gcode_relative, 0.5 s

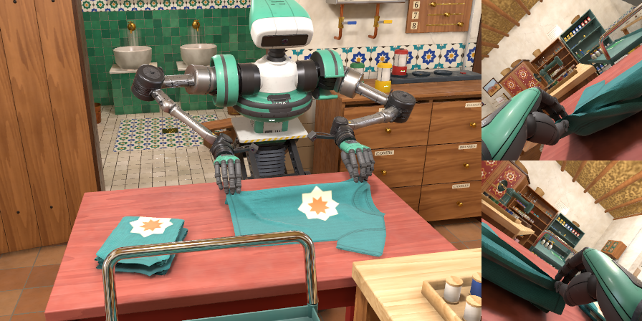R 586 -265 70, 70 -4 -71, 71 -4 70, 0, tips 16 44 122, 20 58 126, 4 55 125, -12 51 122, -28 53 109. L 604 98 76, 59 -3 -81, -81 4 -59, 0, tips 17 -45 122, 21 -60 126, 4 -59 125, -12 -54 122, -27 -55 109. Base. Camera 1802 -507 644, -91 19 -36, 21 98 -1

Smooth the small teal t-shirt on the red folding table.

T1 G91 G1 X-16.8 Y1.1 Z-22.9 A-0.3 B-3.2 C0.0 S0.0
T2 G91 G1 X-18.8 Y1.3 Z-22.0 A-0.1 B-1.6 C-0.1 S0.0
